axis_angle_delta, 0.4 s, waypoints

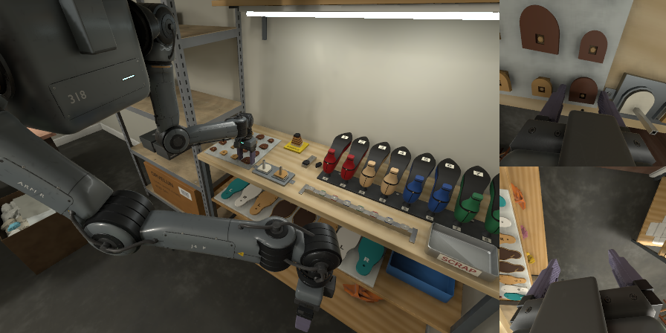R 584 -90 115, 0 0 -100, 0 -100 0, 94. L 180 526 29, 0 0 -100, 97 -23 0, 63. Base. Camera 577 -374 699, -32 75 -59, 93 36 -4

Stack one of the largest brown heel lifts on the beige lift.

right position: 0.0 0.0 0.0
left position: 0.0 0.0 0.0; gripper: 2.3
base: 0.0 0.0 0.0
